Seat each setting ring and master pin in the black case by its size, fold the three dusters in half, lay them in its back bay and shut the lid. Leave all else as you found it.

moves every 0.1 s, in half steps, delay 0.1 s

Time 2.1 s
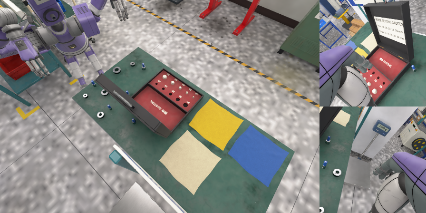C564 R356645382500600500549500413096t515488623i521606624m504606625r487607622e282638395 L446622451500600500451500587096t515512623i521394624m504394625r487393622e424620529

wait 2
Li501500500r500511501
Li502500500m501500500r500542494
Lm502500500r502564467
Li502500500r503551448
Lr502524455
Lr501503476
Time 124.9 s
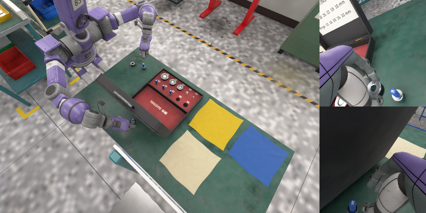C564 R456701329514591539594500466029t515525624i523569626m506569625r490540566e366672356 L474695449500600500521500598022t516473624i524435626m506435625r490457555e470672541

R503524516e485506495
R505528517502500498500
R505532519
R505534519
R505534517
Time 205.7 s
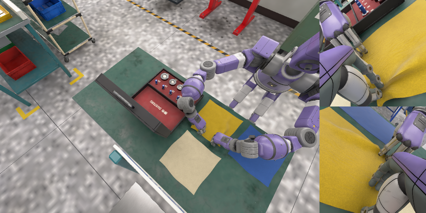C564 R557725329503600498575497434040t515519624i521574625m504574625r487575622e573683405 L584725305499600500576500435000t518463624i527451625m503456624r488453622e672685301

R500510498
hold
Rt500501500
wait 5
R500508500500500500500t500502501
R500510500502500502500
hold
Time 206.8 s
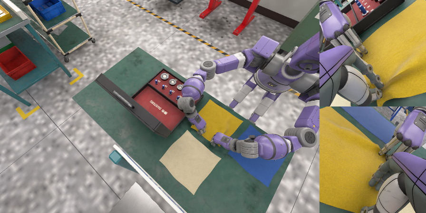C564 R557725329501600498575498434040t515519625i521574625m504574625r487575622e573683405 L584725305499600500576500435000t518463624i527451625m503456624r488453622e672685301

R500510498502500500500
hold
R500508500
Rt499500499
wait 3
Rt500501500i500499500m500499500r500498500
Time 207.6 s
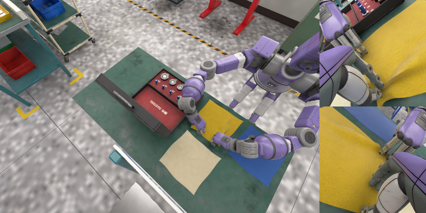C564 R557725329501600500575499434040t515519624i521574625m504574625r487575622e573683405 L584725305499600500576500435000t518463624i527451625m503456624r488453622e672685301

R502508498500500500500t500507500i500493500m500493500r500493500
R502510498t500501500i500498500m500498500r500494500
R502510498t500506500i500498500
R502510498502500500500t501512498i500496499m500499499r500497500
R504510497t501514498i500494499
Rm500498500
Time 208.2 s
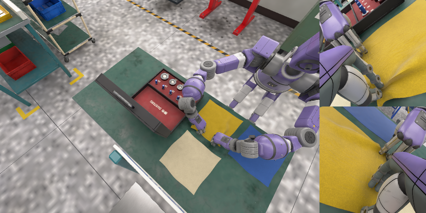C564 R557725329500600500575500434037t515520624i521571625m504571625r487569622e573683405 L584725305499600500576500435000t518463624i527451625m503456624r488453622e672685301

R502510498i500495499m500498500r500498500
Rt500505499i500495499m500497500r500498500
R500510500t500504499r500497500
R500510500m500498500
Ri500496499
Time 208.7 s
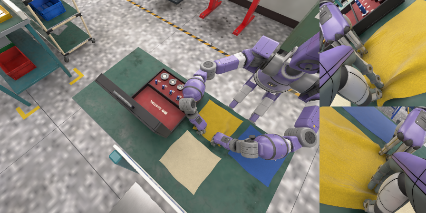C564 R558725328500600500575499434019t516533622i521566624m504567624r488565622e573683404 L584725305499600500576500435000t518463624i527451625m503456624r488453622e672685301

R498512500t500502500i500496500m500498500r500499500
Rr500499500
Rt500502500i500496500
Rt500503499m500498500r500498500
Ri500495499
Rt500503499m500498500r500498500
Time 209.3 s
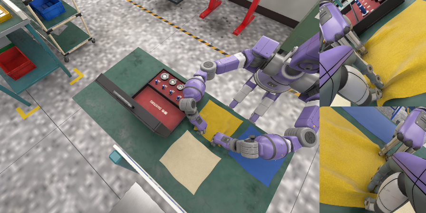C564 R559725328501600499575499434013t516537622i521564625m504565624r488562622e573683404 L584725305499600500576500435000t518463624i527451625m503456624r488453622e672685301

R498510502t500508498i499492498m500497499
R498510502t500508498i499491498m500497499
R498510502t500507498m500497499r500499500
R498508500t500504499i500492498m500497500r500498500
R498508500t500503499i500493498
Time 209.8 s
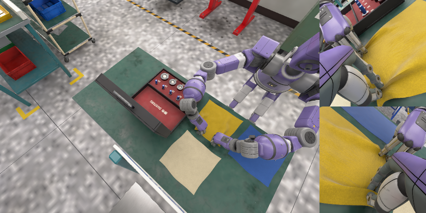C564 R559725328501600499575499434001t516545620i520560624m504561623r488560622e573684404 L584725305499600500576500435000t518463624i527451625m503456624r488453622e672685301

R500508500i500493498m500498500r500498500
R500508500t500504499i500493498m500498500r500498500
R500508500
R500508500i500493498
R500508500t500505498i500492498m500498499r500498500
Rm500498500
Rt500506498
hold
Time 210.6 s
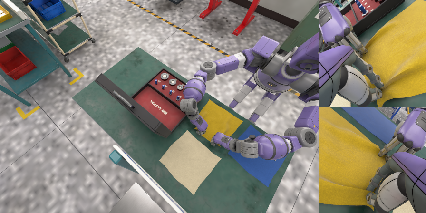C564 R560725327500600500575499434000t516544620i521558624m504557624r488556622e573684404 L584725305499600500576500435000t518463624i527451625m503456624r488453622e672685301

Ri499492498m500499500r500499500
Rt501507498
R500508500m500498500
Rt501508497i500492497r500499500
R498508500t501509497i500491497m500498499
Rm500498499r500499500
R500502502500500502500r500499500 L504508499498502500500
R501494504499500504500i499490497r500499500 L506500499
R503484504497500505500 L508488501496502503500
R505472503495498505500t501510496m500498499r500499500 L507476503495500505500
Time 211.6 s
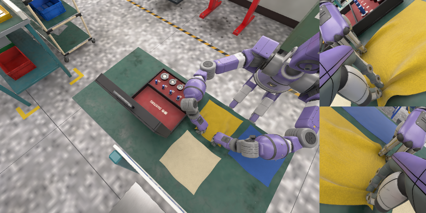C564 R559724328498600499575501434000t516544622i521557625m504555624r488553622e573683405 L585724305499600499575500434000t518461623i527451625m503456624r488453622e672685300

R505466507493498505500 L507468507493500505500
R508464511491500508500r500499500 L510464510493502505500
R510464512491500508500i500490496m500497499 L513464514493500507500
R513464514493500505500 L513464516493500507500
R515468518493500505500 L515468516493500505500
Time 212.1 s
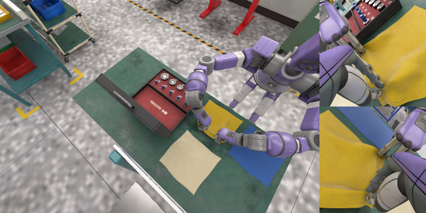C564 R562714330492599491575500434000t516544622i521557625m504555624r488552622e571681414 L587714308492599491575500434000t518460623i527451625m503456624r488453622e679682295

R518472519493500507500 L518470519493500505500
R518474521493500505500 L520474521493500507500e526484483
R520474523493500505500 L520476523493500507500
R523478525493500505500 L521478525493500505500
R523480526493500505500e500488545 L523480526493500505500
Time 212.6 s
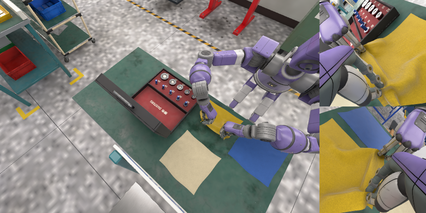C564 R566707335486598485575501434000t516544622i522557625m504554624r488552622e570679422 L592707313487598485575500434000t518460623i527451625m503456624r488453622e684678292

R523482528493500505500 L525482526493500505500
R525484528493500505500 L525484526493500507500
R527488528493500505500 L526486530493502507500
R526492530493500505500 L526492530493500505500
R523494528493500505500 L525494526495500505500
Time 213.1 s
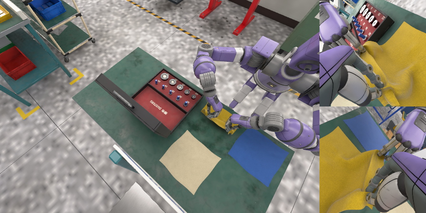C564 R573702342480596478575500434000t516544622i522557625m504554624r488552622e571677434 L598703321481596478575500433000t518460623i527451625m503456624r488453622e690677289

R520496523495500505500 L520496523497500505500
R515498518497498505500 L515498518496500503500
R510498512 L512498512
R507500507498500500500 L507500507498500500500e504492499
Le504492499
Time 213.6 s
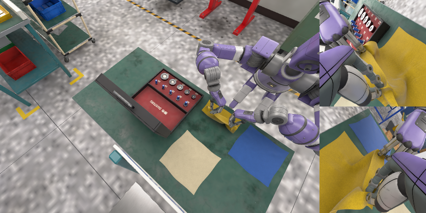C564 R577701348477594474575501434000t516544622i522557625m504554624r488552622e572677443 L603702325478594474575500434000t518460623i527451625m503456624r488453622e693676287

hold
hold
R503500506 L503500506500500502500
R510500512498500500500 L508498513498500502500
R516502520496500503500 L514500520496500503500
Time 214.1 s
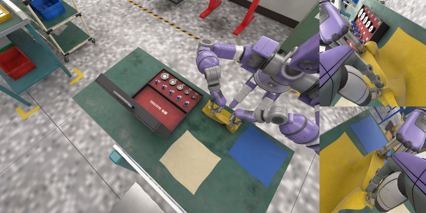C564 R579701349476593473575500434000t516544622i522557625m504554624r488552622e573677445 L604702327477594474575500434000t518460623i527451625m503456624r488453622e694675287

R520504523 L519502525497500505500
R523506525496500503500 L521504529497500505500
R525508528494500503500 L523508528495500505500
R526512530495500505500 L525512528495500505500
R525514528495500505500 L525514528494500503500
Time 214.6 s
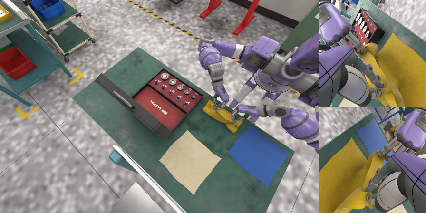C564 R584703355474592470575500434000t516544622i522557625m504554624r488552622e576677453 L609703333473591470575500434000t518460623i527451625m503456624r488453622e695676287

R523518526494500503500 L525518528494500503500
R523522526494500503500 L523522526495500505500i492513494
R521524525495500505500 L521524525495500505500
R520526523495498505500 L520526523495500505500i494515494
R518528521495498505500 L518530521495500505500i500518493
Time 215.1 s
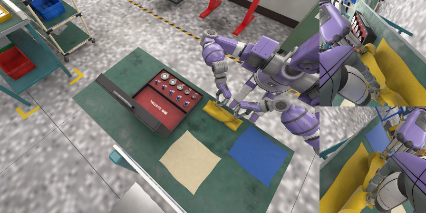C564 R590708362469589465575500434000t516544622i522557625m504554624r488552622e581676464 L615708340469588465575500434000t515459623i519448626m503456624r488453622e696678286

R515530518495500505500 L515532518495500505500e502514500
R515534516495500505500 L515534516493500505500t501478490
R513536514495500505500 L512536512493500505500i498518492
R508534509495500505500 L508534509495500505500
R503528506495500505500 L505528505496500503500
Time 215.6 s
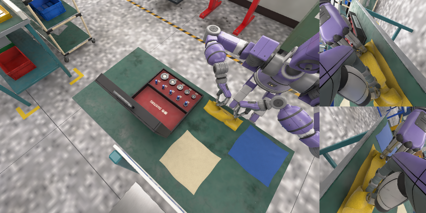C564 R594717366465585461575500434000t516544622i522557625m504554624r488552622e587674472 L619717344464584460575500434000t516459623i521449626m503456624r488453622e696683287

R503522504496500503500 L503520504496500503500
R503514504 L503516504
R502508502498500500500 L500508502498500500500
L500502500
hold
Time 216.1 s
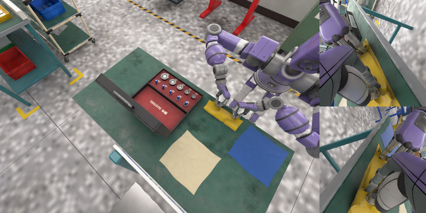C564 R594721367464583458575500434000t516544622i522557625m504554624r488552622e589674474 L619721345463583458575500434000t516459623i521449626m503456624r488453622e696688287

hold
Rt501507497i499493497m501500500r500502500 Lt502482492i499514494m501502498r500498500
Rt500494501i499504500m500509501r499510501 Lt500498498i500496500m500490501r498485502
Rt499478503i500516501m500515502r500521501 Lt499517501i500480501m500474502r499475500
Rt499473503i500519500m500520501r500517500 Lt498525502i499478500m500471502r500477500
Ri500517500r501510499 Lt499524502i499479499m501478500r502487499
Ri500508500m500508500r500508499 Lt500512501i500489499m501489500r501492499
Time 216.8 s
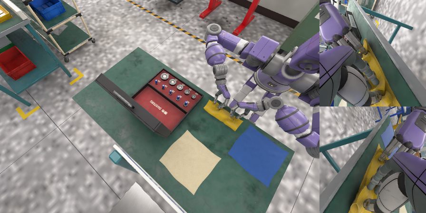C564 R594722367464583458575500434034t515523624i521572625m504572625r487571622e589674474 L619721345463583458575500434031t515476624i521430627m503430626r487428622e696688287

Ri500502500m500503500 Lt500504500i500496499m501496500
hold
hold
hold
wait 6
R500494500 L500494500
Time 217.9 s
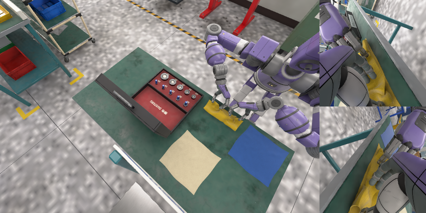C564 R594722367464583458575500434045t515517624i521577625m504577625r487577621e589674474 L619721345463583458575500434045t515483624i521423625m504423626r487423622e696688287

R500482500 L500484500
R498470500 L500470500
R498458498502500500500 L500458498502500500500
R490452492507500495500 L494452487505500495500
R477454482514500489500 L487454472512500488500
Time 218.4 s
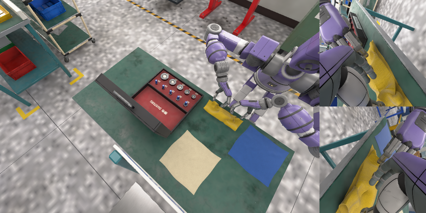C564 R594714367464584459575500434045t515517624i521577625m504577625r487577621e589673474 L619714345463584459575500434045t515483624i521423625m504423626r487423622e696684287

R467458473518500485500 L481458461519500482500
R462462468521500480500 L478462455523500480500
R462464468523502480500e456508422 L478462455523500480500
R460464466525502479500e461498415 L476462453525498479500
R460466468523500480500 L478466455525498479500
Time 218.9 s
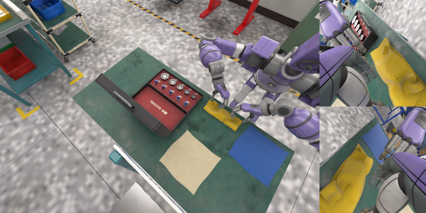C564 R585703360479595476575500434045t515517624i521577625m504577625r487577621e578677458 L614703334479595476575500434045t515483624i521423625m504423626r487423622e698676286

R460468468523500480500 L478466455525500479500
R464470470523500482500 L478470457521500482500
R469472473520500484500 L481472463518500485500
R474478478516502487500 L485478470514500487500
R481484485511502492500 L490484479510500490500
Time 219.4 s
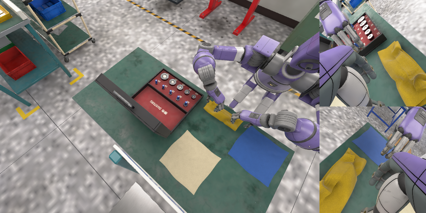C564 R576695353497600496575500434045t515517624i521577625m504577625r487577621e571675435 L609695324496600496575500434045t515483624i521423625m504423626r487423622e694673287

R488490492508500497500 L494490487507500493500
hold
R500500500500500500500
R500500500
hold
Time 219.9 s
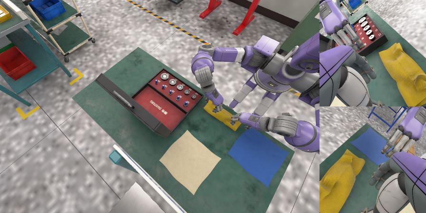C564 R574693351500600501575501434045t515517624i521577625m504577625r487577621e571674429 L608693322500600500575500434045t515483624i521423625m504423626r487423622e691672289

R500502500500504500500t500506500i500495500m500495500r500495500 L500502500500496500500t500494500i500505500m500506500r500505500
R502504502500510500500 L500504502500490500500
R503508506500516500500t500506500m500495500r500495500 L503508506500482500500t500494500i500505500m500506500r500505500
R505512507500522500500t500505500i500496500m500495500r500495500 L503512508500476500500t500496500i500505500m500505500r500505500
R505514507498528500500t500501500i500499500m500499500r500496500 L503514508500472500500t500499500i500501500m500501500e523496490
